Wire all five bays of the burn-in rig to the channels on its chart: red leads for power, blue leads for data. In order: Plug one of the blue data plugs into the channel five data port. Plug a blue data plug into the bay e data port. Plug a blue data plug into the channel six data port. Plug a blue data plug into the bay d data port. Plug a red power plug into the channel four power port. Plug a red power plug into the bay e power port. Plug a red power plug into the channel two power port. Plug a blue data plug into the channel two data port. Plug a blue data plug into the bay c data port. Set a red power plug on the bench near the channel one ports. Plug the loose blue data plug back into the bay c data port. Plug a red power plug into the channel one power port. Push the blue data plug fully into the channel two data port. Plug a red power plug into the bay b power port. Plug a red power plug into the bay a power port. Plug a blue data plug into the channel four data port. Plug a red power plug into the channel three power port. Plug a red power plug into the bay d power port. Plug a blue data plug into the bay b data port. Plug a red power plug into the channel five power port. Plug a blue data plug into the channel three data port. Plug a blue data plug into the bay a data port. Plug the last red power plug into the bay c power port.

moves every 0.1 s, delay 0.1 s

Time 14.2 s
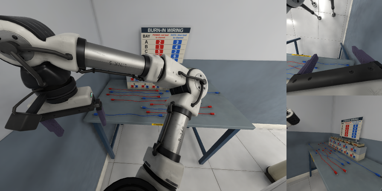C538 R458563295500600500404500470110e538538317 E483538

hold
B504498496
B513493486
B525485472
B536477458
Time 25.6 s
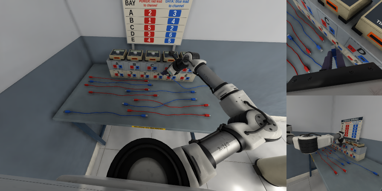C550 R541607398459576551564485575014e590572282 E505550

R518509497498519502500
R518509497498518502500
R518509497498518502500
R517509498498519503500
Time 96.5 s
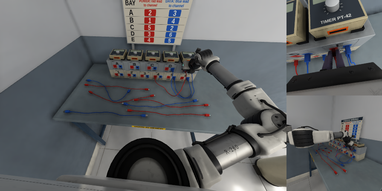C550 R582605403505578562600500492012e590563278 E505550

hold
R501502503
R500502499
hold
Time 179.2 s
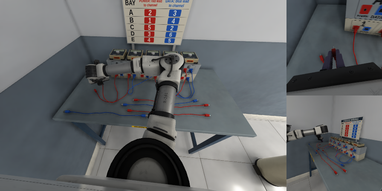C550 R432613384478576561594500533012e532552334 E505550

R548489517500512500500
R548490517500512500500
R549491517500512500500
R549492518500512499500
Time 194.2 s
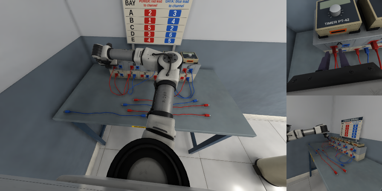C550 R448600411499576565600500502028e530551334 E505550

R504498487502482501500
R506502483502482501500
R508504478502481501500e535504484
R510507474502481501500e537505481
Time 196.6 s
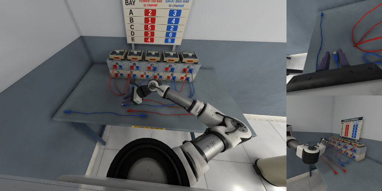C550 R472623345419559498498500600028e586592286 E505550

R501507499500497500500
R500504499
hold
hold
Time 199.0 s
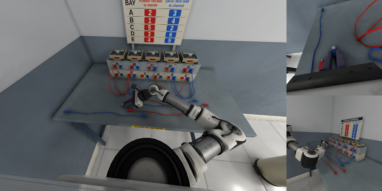C550 R473629344418558498498500600014e586597284 E505550

R519474511500513500500
R525478515500517500500
R528482518500519500500
R529485518500519501500
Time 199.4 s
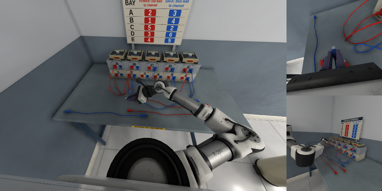C550 R481619349420558514518500598014e590589277 E505550

R529486518500519500500
R528486518500519500500
R528486518501519500500
R529486518501519500500
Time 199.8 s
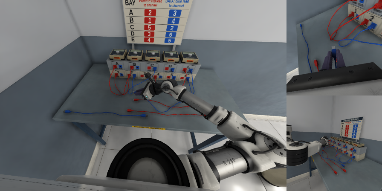C550 R493614357427558535544501590014e593581268 E505550

R529486518500519500500
R529486518500518500500
R529486518500518500500
R529486518500519500500
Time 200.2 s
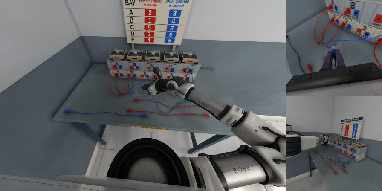C550 R505608364439558554566501575014e594569261 E505550

R529486518500519500500
R529486517500519500500
R529486518500519500500
R529486518500519500500
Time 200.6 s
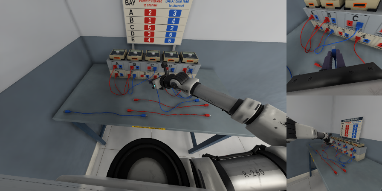C550 R517602372456559568584501554014e593555258 E505550

R528486518500519500500
R529487518500520500500
R528490518500520500500
R526499519500519500500
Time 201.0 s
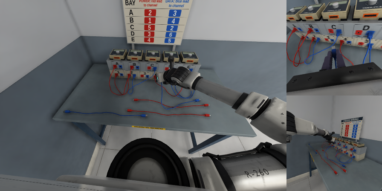C550 R529597379476559577596501529014e591549258 E505550

R523511519500518500500
R515530517500515500500
R507544514500512499500
R502551516500510499500e502545526
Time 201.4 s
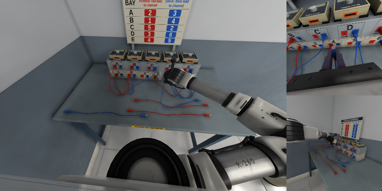C550 R537604387495559581600501506014e592557265 E505550

R501549519500509500500e497542528
R501539522500507500500e495533528
R502527523500506500500e493524524
R501515518
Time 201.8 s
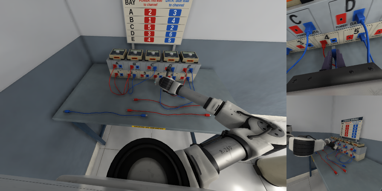C550 R538622395505559581600500494014e591574276 E505550

R501509511
R501503505500501500500
R500501502
hold
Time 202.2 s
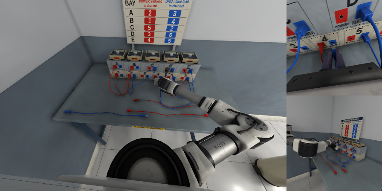C550 R539626399507559581600500491014e590578282 E505550

hold
hold
R501499506
R501499512
R501499513
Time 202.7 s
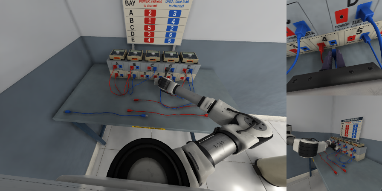C550 R539626400507559581600500491014e589578282 E505550

R501500511
R501500510
R501500510
R501501510
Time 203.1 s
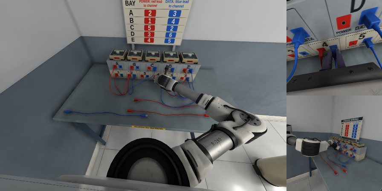C550 R539625405507559581600500491014e588578286 E505550

R501501510e497498507
R500501509e497496507
Re499498503
hold
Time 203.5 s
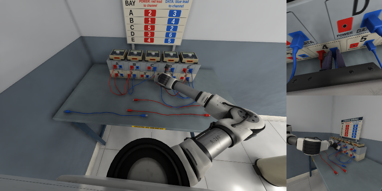C550 R539625407507560580600500491014e587577288 E505550

hold
R500501502
R500501498
hold
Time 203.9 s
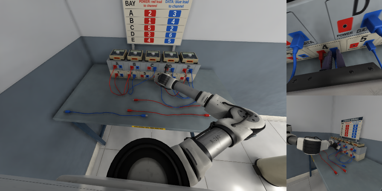C550 R539625407507559580600500491014e587577288 E505550

hold
R499500498499500500514
hold
hold
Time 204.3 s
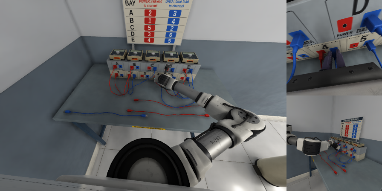C550 R539625407507559581600500491014e587578287 E505550

hold
hold
hold
R500500499
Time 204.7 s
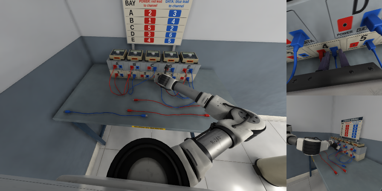C550 R539625406507559580600500491028e587577287 E505550

R500494493500499500500
R499487485501499500500
R498479474501498500500
R497475466500497500500e510479471
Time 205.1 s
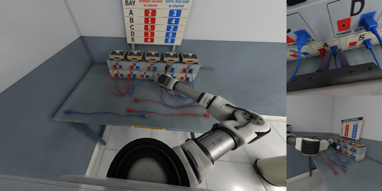C550 R539623403506559581600500492028e589576284 E505550

R497471460499496500500e510473465
R495470457499494500500e508471461
R488476456498489500500e505471460
R482484458497485500500e503470460
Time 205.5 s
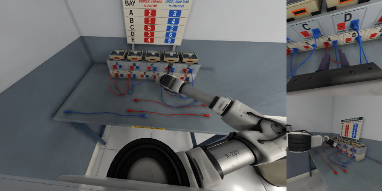C550 R537611387502559581600500498028e593567270 E505550

R477494466497482500500
R475502473497480500500
R474507477496480500500
R474508478496480499500
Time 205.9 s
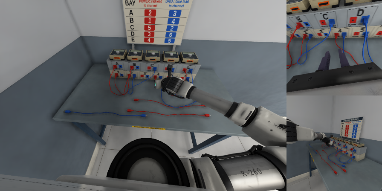C550 R529608373483562577598500522028e593556257 E505550

R474508479497480499500
R474509479498481499500e498494498
R474509479497481499500e501502500
R474508479497480499500e500502503
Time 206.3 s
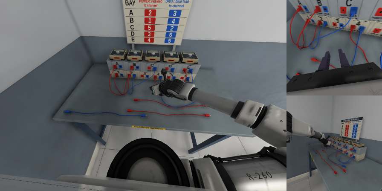C550 R518611364464565566588500548028e591549255 E505550

R474508479497480498500e501505505
R473509478498480498500
R473509478498480498500
R474508479498480497500
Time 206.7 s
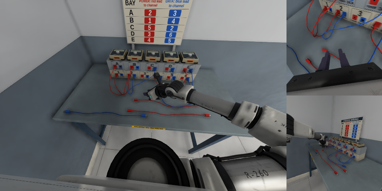C550 R507614355448569551571501570028e592552257 E505550

R474508479498481497500
R474508479498481497500
R474508479498480497500
R474508479499480497500
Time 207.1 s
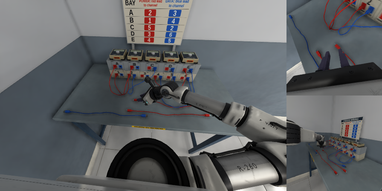C550 R496618346439572534549500587028e593559262 E505550

R474509479499481498500
R475511479499482498500
R479512483499484497500
R484512487499487497500
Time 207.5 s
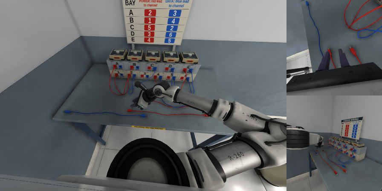C550 R485621337435575515523500597028e592565271 E505550

R491510492499491499500
R496509496500495500500
R499506499500498500500
hold
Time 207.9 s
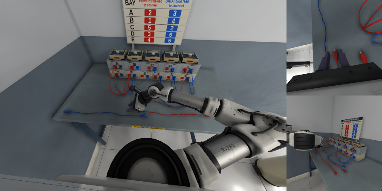C550 R480626333435576505509501600028e591567278 E505550

hold
R500500500
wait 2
R500506500500499500500
R501511499
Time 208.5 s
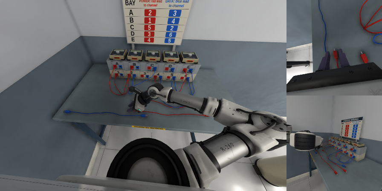C550 R480627333435576505508501600028e591568278 E505550

R501512500
R500510500
R500508500
R500505500
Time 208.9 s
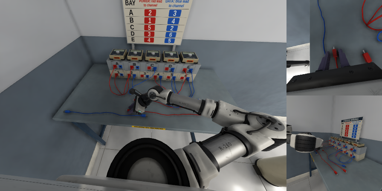C550 R481631333435576504507501600028e591570279 E505550

hold
hold
R500501500500500499472
hold
hold
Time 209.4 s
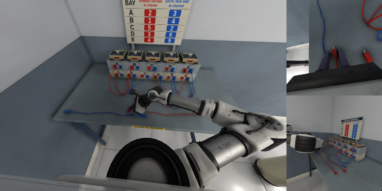C550 R481632333435576504507501600028e590570279 E505550

hold
hold
hold
hold
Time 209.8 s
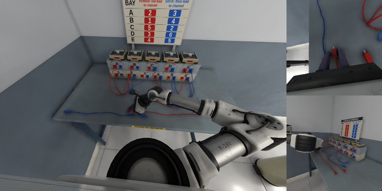C550 R481632333436577504507501600019e590570279 E505550

hold
hold
hold
R500491502500501500500
R501480504500504500500
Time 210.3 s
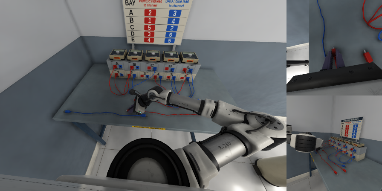C550 R481632333436577504507501600012e590570279 E505550

R503472511500509500500
R506470518500514500500
R508473524500517500500
R508477526500518500500
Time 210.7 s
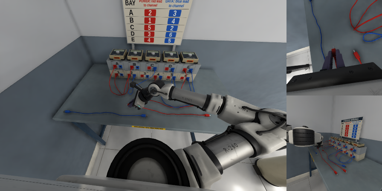C550 R482621338438577513522501597012e590563277 E505550

R508481527500519501500
R508485527500520500500
R509488528500520500500
R508489528501519500500e492478504
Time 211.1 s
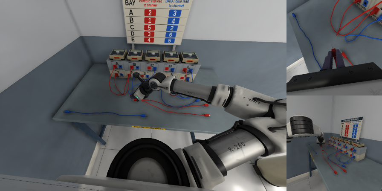C550 R486613350444577530548501588012e588551276 E505550

R509491527501519500500e495494507
R509492527500519500500e498505510
R509493528500520500500e496500512
R509495528500520500500e494500515
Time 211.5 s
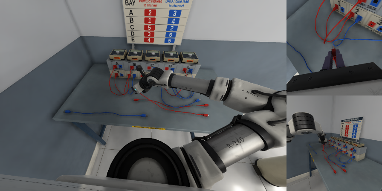C550 R490610361454577544570501571012e586547279 E505550

R508496527500520500500e496507517
R508497527500519500500e494504518
R509498527501519499500e489497520
R509499527501520499500
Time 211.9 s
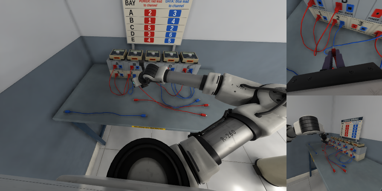C550 R493608373468577555587501549012e583548286 E505550

R508502527500520500500
R508505527500519500500
R508508528500519500500
R509512529500520500500
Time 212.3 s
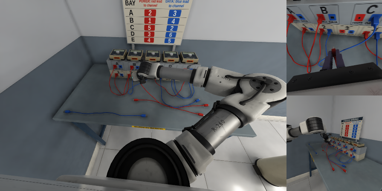C550 R497610384485577562597500523012e578547295 E505550

R508520532500519500500
R507526534500516499500
R504528530500512499500
R503526523500508500500e486515520
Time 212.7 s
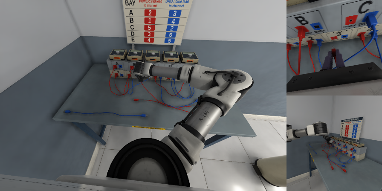C550 R500619398501578563600500498012e571552307 E505550

R501519515501504500500
R501511509
R500505504500501500500
R500502501
